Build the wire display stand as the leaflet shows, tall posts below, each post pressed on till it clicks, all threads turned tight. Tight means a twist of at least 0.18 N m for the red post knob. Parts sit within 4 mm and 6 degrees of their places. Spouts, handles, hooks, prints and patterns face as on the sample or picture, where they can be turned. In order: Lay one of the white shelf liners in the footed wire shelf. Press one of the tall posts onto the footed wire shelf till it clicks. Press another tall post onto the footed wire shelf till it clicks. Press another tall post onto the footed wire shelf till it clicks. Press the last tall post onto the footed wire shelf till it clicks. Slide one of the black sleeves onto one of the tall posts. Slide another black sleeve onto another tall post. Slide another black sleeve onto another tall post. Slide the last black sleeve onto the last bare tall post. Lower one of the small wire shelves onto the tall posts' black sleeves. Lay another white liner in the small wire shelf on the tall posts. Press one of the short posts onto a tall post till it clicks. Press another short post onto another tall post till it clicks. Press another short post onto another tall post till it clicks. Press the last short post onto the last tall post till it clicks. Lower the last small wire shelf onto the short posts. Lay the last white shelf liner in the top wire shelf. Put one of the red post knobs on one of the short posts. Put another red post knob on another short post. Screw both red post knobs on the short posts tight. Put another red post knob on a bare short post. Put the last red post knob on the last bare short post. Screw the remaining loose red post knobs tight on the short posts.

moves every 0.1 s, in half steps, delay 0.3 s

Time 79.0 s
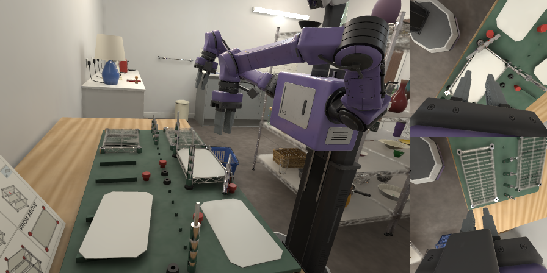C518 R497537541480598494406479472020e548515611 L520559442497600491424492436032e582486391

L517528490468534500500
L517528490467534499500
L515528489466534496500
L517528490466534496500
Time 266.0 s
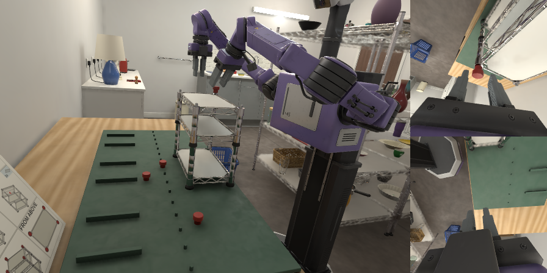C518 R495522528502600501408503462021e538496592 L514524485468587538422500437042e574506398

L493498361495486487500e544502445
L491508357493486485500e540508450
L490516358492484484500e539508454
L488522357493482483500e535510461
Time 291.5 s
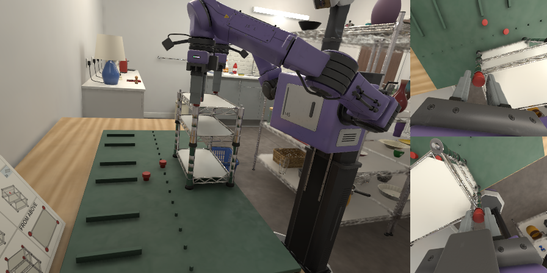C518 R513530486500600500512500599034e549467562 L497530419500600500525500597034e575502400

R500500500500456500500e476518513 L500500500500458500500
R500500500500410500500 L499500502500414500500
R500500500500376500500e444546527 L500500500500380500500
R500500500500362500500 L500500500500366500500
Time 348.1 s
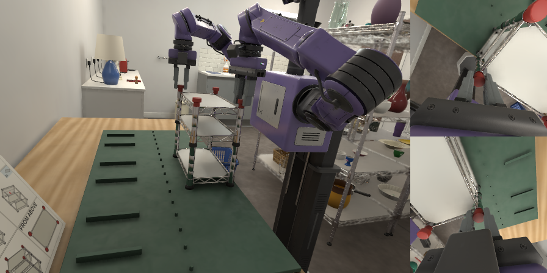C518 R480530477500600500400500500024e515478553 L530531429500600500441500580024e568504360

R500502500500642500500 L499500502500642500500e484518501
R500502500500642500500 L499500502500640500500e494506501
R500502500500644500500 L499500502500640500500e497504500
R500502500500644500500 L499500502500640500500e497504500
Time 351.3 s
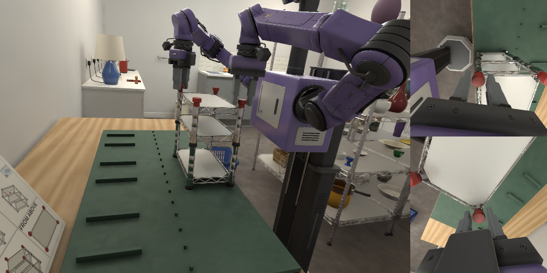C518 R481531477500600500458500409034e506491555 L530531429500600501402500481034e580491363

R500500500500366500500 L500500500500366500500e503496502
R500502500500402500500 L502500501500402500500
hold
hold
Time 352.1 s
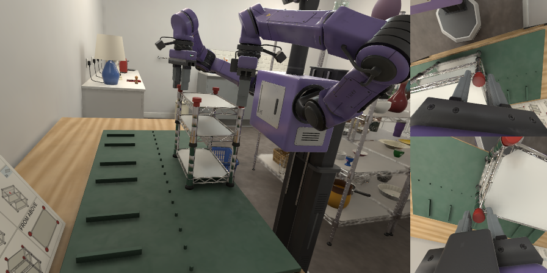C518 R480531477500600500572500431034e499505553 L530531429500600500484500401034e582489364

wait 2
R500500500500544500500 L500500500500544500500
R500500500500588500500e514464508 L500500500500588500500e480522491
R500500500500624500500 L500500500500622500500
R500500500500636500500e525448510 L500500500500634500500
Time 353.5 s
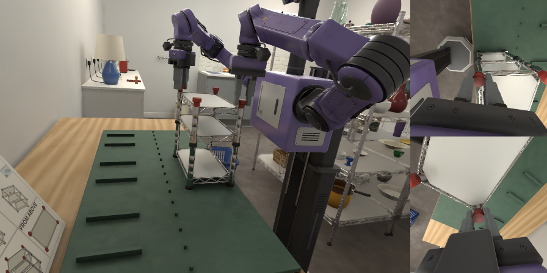C518 R480531477500600500439500421024e507489555 L530531429500600500400500503024e574498361

R500500500500640500500e540452484 L498500499500638500500e472530498
R500500500500640500500 L498500499500638500500
R500500500500640500500e544456479 L498500499500640500500
R500500500500642500500 L497500500500640500500
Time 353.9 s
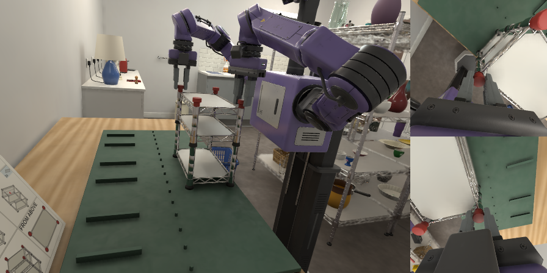C518 R480531477500600500401500488024e513480554 L530531429500600500431500573024e570502360

R500500500500642500500e548460470 L497500500500640500500e469534503
R500502500500642500500 L497500500500638500500
R500502500500640500500 L497500500500638500500e484518501
R500502500500634500500 L499500502502632501500e496508499
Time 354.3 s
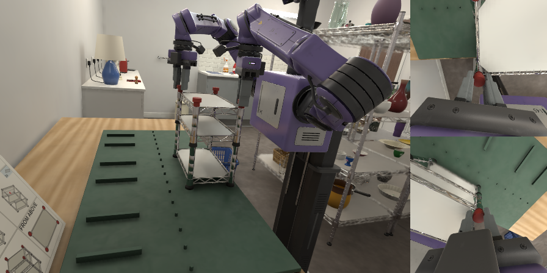C518 R481531477500600500422500563024e521473551 L530531429500600500503500600024e566507360

R500500500500596500500 L499500502502596501500
R500500500500554500500
L499500502500522500500
hold
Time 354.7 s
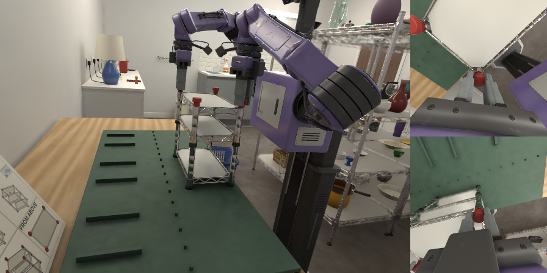C518 R481531477500600500488500599024e529466545 L530531429500600500571500571024e563511360

hold
hold
R500500500500532500500
R500502500500558500500
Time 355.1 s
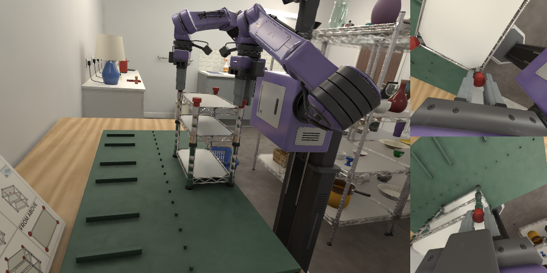C518 R481531477500600500503500600024e532465543 L530531429500600500580500559024e563511360

R500500500500556500500
R500500500500536500500
hold
hold
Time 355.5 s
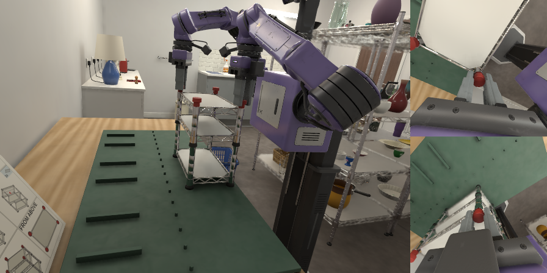C518 R481531477500600500521500598024e533464541 L530531429500600500581500559024e563511360

hold
hold
L499500502500536500500e503496500
Re495504504 L499500502500564500500
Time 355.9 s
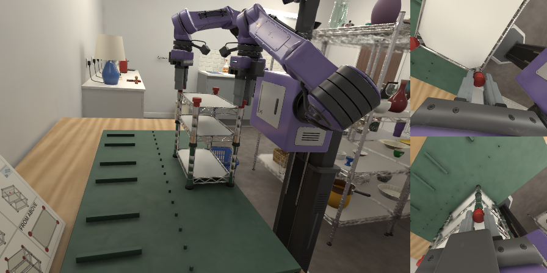C518 R481531477500600500530500595024e535463540 L530531429500600500581500559024e563511360

L499500502500562500500
L499500502500540500500
hold
hold
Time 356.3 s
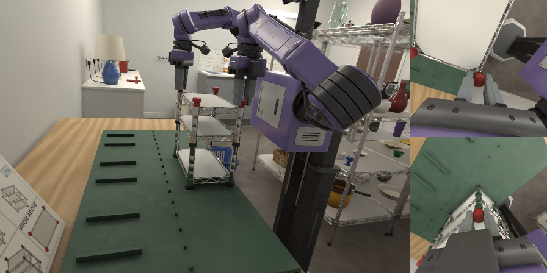C518 R481531477500600500530500595024e535463540 L530531429500600500590500543024e563511360

hold
hold
R500500500500524500500
R500502500500542500500
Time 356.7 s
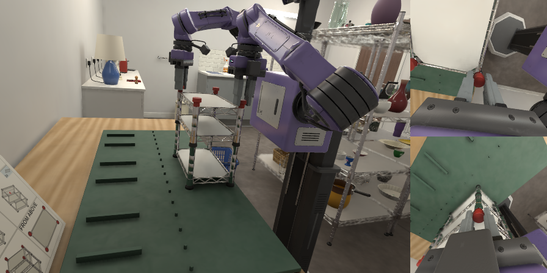C518 R481531477500600500530500595024e534464540 L530531429500600500595500532024e562511360

R500500500500542500500
hold
hold
R499500502500506500500
hold
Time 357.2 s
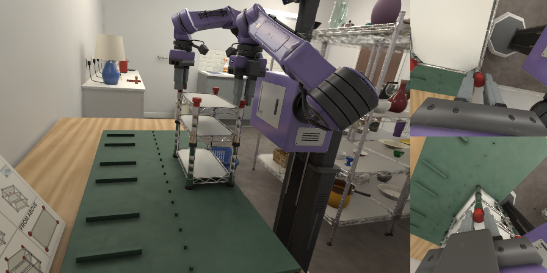C518 R481531477500600500544500590024e536463539 L530531429500600500595500532024e562512360

hold
L500500500500526500500e506494499
L500500500500548500500
L500500500500548500500
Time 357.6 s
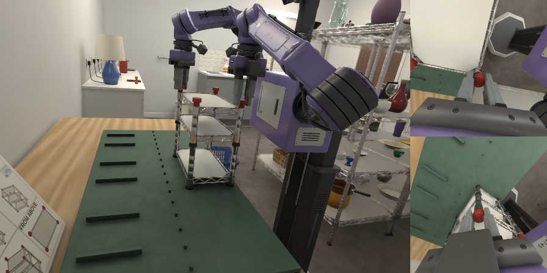C518 R481531477500600500548500587024e537463538 L530531429500600500595500532024e562512360

hold
hold
hold
hold
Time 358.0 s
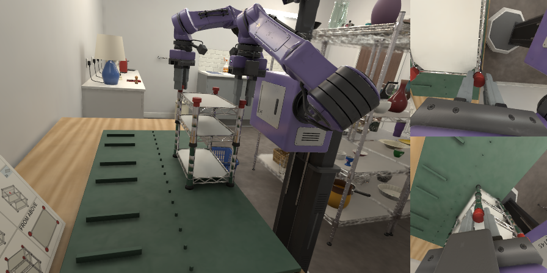C518 R481531477500600500549500587024e537463538 L530531429500600500599500515024e562511360

hold
R499502502500530500500
R499502502500554500500
R499502502500552500500
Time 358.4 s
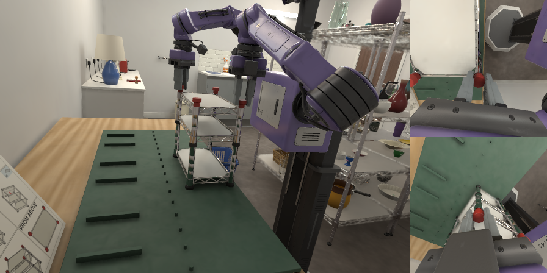C518 R481531477500600500549500587024e537463538 L530531429500600500599500510024e562512360

hold
hold
hold
hold
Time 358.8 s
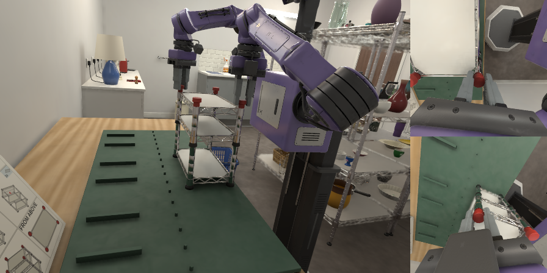C518 R481531477500600499566501575024e539462536 L530531429500600500599500510024e562512360

L498500499500528500500
L498500499500550500500
L498500499500550500500
L500500500500534500500
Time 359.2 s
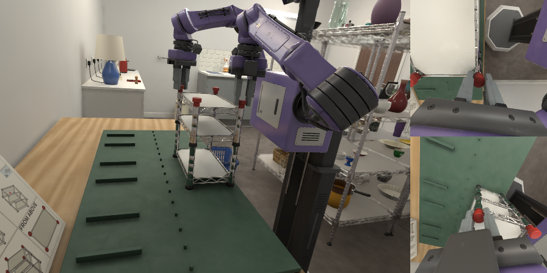C518 R480531477500600499568501573024e540462535 L530531429500600500600500510024e562512360

hold
hold
hold
hold
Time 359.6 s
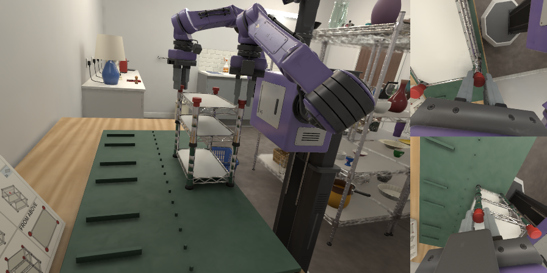C518 R480531477500600500569501573024e540462535 L530531429500600500599500487024e561513360

R500502500500502500518 L499500502500502500518
hold
hold
R500498500500502500500 L500500500
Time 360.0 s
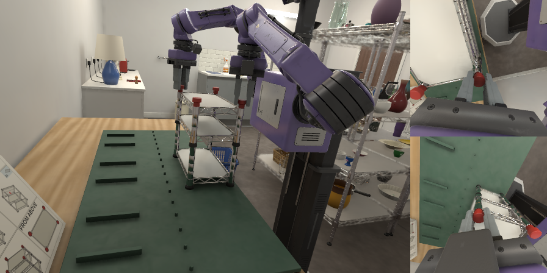C518 R480531477500600500569500573025e540462535 L530531429500600500599500486024e561513360

R500490500 L501492498
R500476500 L501480498
R500460503 L500462497500498500500
R501446506 L498446496
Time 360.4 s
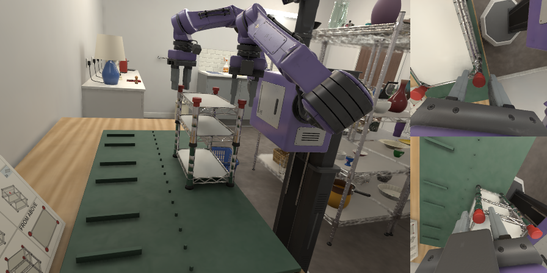C518 R480531477500600500570500572042e540462535 L530531429500600500599500485042e561513360

R499444526e505494523 L493442478500492500500
R495454560 L482450448500486500500
R492470595e506492578 L471464416500476500500e564480482
R491484621e497502613 L463480393500468500500e575488477
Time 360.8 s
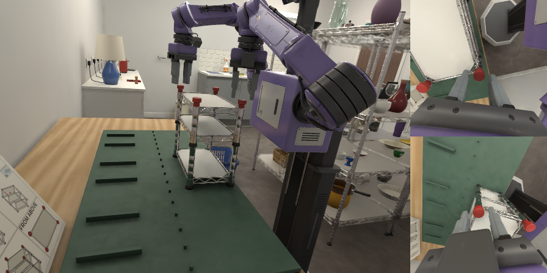C518 R480525477500600500570500572042e541461535 L530525428500600500599500486042e561510361

R490494632e485516636 L460490379499462502500e577496478
R490502640e476534649 L458498372497458500500e567502481
R487506643e474550651 L457504370497454500500e556504486
R487510643e477564648 L456508368498454499500e546506491
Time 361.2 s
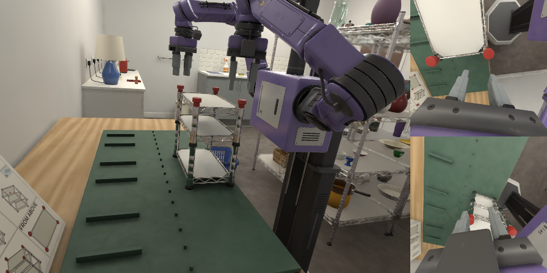C518 R479520492500600499570501572042e542460546 L525519415500600501600500499042e570506359

R487514640e480578640 L456510368500454500500e535506493
R488514636e482588629 L457512367499454502500e526504494
R489514620e486584607 L457514370497458500500
R492510592503500500500e489570578 L459514374497462500500
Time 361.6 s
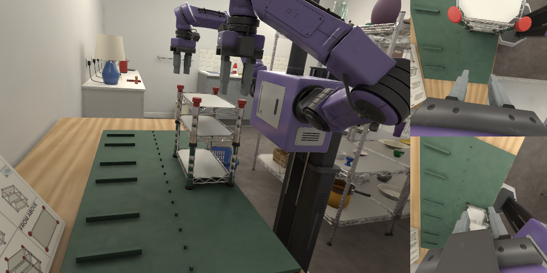C518 R477520515500600499570501572042e538467571 L518519394500600501597500524042e580506356

R495508560e492548546 L466514393497470500500
R495504531e494528523 L474512416497478500500
L483508444
hold
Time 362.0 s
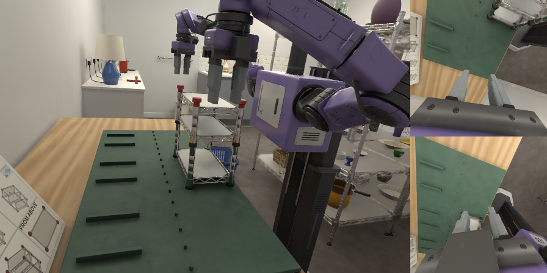C518 R476522534500600499570501572042e536480590 L512521374500600501589500546042e583507355

R502500501
R502500501
hold
hold
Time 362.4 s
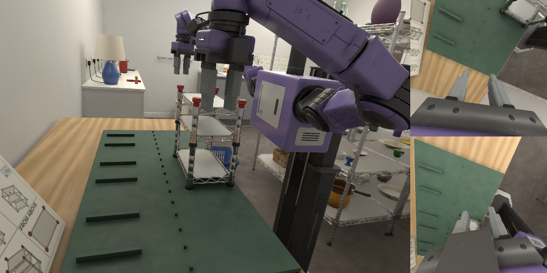C518 R475523536500600500570500572042e535484593 L509523364500600500585500552042e582508355

hold
L500500500
hold
hold
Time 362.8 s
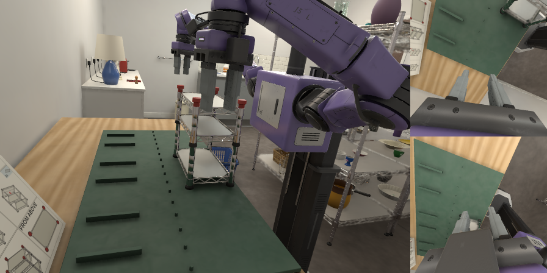C518 R475523536500600500570500572042e535484593 L509523364500600499585500552042e582508355

hold
hold
hold
hold
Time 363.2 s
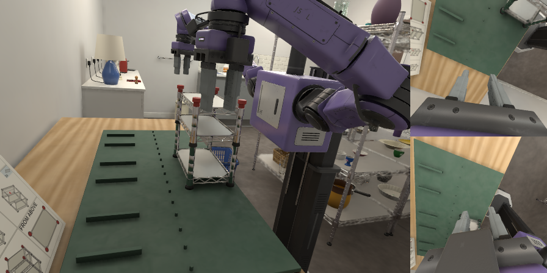C518 R475523536500600500570500572042e535484593 L509523364500600499585500552042e582508355

done
